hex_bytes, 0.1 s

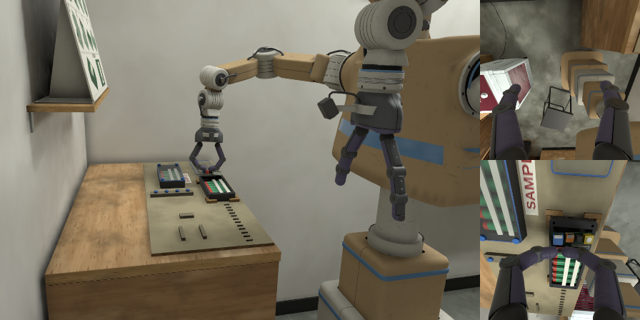R -94 355 1218, -2 99 -11, 96 5 28, 5, tips 0 -11 130, 0 10 131. L 195 180 540, 0 100 0, -27 0 96, 126, tips 0 75 146, 0 -74 147. Base. Camera 413, 1 25 97, 100 -4 0

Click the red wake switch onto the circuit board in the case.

806801825800836819FFF800800800800800800800800800800800800000800800800800800800800800800
